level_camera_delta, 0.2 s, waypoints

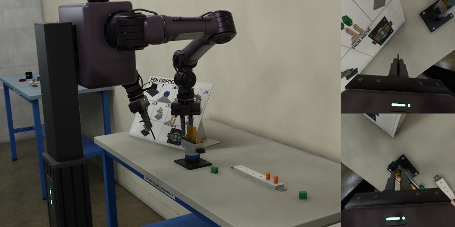R 40 506 1897, 0 100 0, 99 0 -16, 16. L -116 511 2061, 33 94 -8, -22 -1 -98, 5. Base. Camera 621, -1 22 98, 100 5 0

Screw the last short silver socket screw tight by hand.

R501500500500498500508 L500500500500500500496 B500500500
